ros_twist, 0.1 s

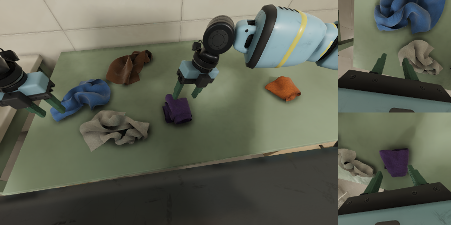R 487 -109 900, -6 31 -95, 19 -93 -31, 70. L 457 306 933, 0 0 -100, 11 -99 0, 45. Base. Head -8 58. Camera 188 -10 1280, 52 -7 -85, -14 -99 0

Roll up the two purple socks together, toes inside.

right_twist: {linear: {x: -0.006, y: -0.020, z: -0.011}, angular: {x: 0.51, y: 0.12, z: 0.04}}
right_gripper: {position: 0.072}
left_twist: {linear: {x: 0.000, y: 0.000, z: 0.000}, angular: {x: 0.00, y: 0.00, z: 0.00}}
left_gripper: {position: 0.045}
cmd_vel: {linear: {x: 0.000, y: 0.000}, angular: {z: 0.00}}
head: {pan: 0.00, tilt: 0.00}
